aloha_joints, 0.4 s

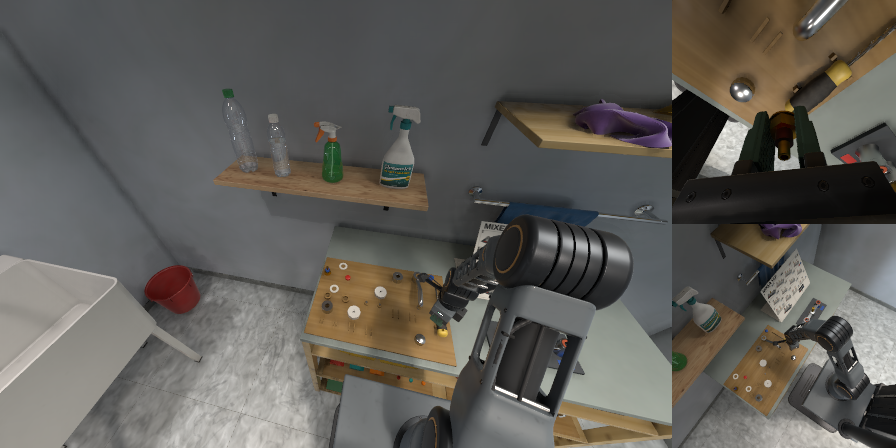R joints 11 31 125 1 24 -68, 412 -68 106, -1 1 -100, 83 -56 -1, 23. Torso joints 554. Base. Camera 21 184 808, 72 16 -68, 21 -98 0
[0.195, 0.539, 2.189, 0.015, 0.421, -1.178, 0.25, 0.554, 0.000, 0.000, 0.000]

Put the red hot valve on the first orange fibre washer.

[0.438, 0.568, 2.047, -0.005, 0.531, -1.950, 0.14, 0.554, 0.000, 0.000, 0.000]
